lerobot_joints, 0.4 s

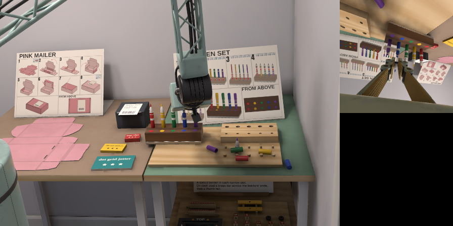R joints 51 60 118 113 60 2, 724 -428 936, 85 22 -48, -25 97 0, 12. Torso joints 252. Base. Camera -761 -641 1519, 91 16 -38, 14 -99 -9
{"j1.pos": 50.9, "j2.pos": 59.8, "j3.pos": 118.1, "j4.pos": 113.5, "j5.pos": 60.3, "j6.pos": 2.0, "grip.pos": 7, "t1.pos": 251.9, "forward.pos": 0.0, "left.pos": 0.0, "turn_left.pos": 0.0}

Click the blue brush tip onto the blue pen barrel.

{"j1.pos": 51.1, "j2.pos": 61.0, "j3.pos": 117.8, "j4.pos": 114.0, "j5.pos": 62.0, "j6.pos": 1.2, "grip.pos": 0, "t1.pos": 252.1, "forward.pos": -0.1, "left.pos": -0.1, "turn_left.pos": 0.0}
